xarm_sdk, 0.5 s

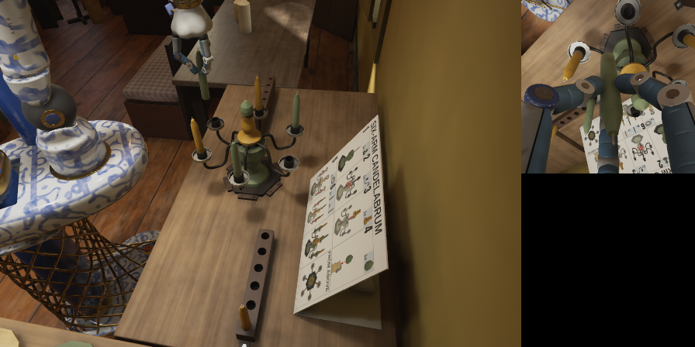R 421 -55 1130, 0 -1 -100, 97 -24 0, 13, tips 0 -13 146, 14 8 146, -12 7 146. Base. Camera 265 -824 1551, 25 64 -72, 91 -41 -5
arm.set_servo_cartesian([420.5, -55.1, 1129.6, -179.9, 0.4, 76.2])
arm.set_gripper_position(76)
arm.move_thumb(0.0, -12.9, 145.9)
arm.move_index(13.9, 7.7, 146.4)
arm.move_middle(-12.3, 7.4, 146.2)
base.move(0.0, 0.0, 0.0)

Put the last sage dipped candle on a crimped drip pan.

arm.set_servo_cartesian([446.7, -7.5, 1036.0, -179.9, -0.1, 76.2])
arm.set_gripper_position(0)
arm.move_thumb(0.0, -0.9, 139.5)
arm.move_index(-2.1, -2.3, 136.4)
arm.move_middle(3.3, -1.6, 136.5)
